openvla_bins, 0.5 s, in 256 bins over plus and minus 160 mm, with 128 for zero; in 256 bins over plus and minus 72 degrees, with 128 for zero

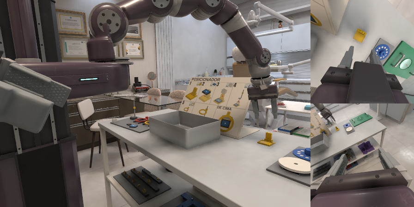R -118 -2 209, 85 41 32, 26 19 -95, 94. L 430 44 739, 27 93 25, 79 -7 -61, 51. Base. Camera 320, -4 -98 -17

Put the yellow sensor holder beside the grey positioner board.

128 128 128 128 128 128 255 157 154 160 147 155 133 127 128 128 128
